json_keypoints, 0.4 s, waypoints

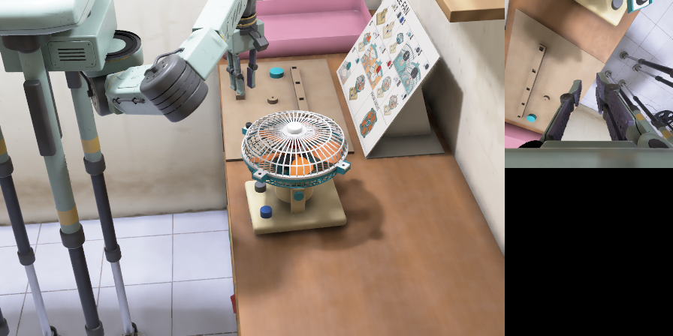R 506 60 200, 0 0 -100, -82 -58 0, 24. Base. Camera 578 -1473 1084, -3 81 -59, 100 2 -3
{"arm": {"points": [505.9, 60.3, 319.7, 523.7, 72.9, 199.7, 487.5, 47.2, 199.8]}, "base": [0.0, 0.0, 0.000]}

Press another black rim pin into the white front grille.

{"arm": {"points": [495.6, 194.5, 274.7, 511.0, 210.4, 154.7, 479.2, 179.5, 154.8]}}
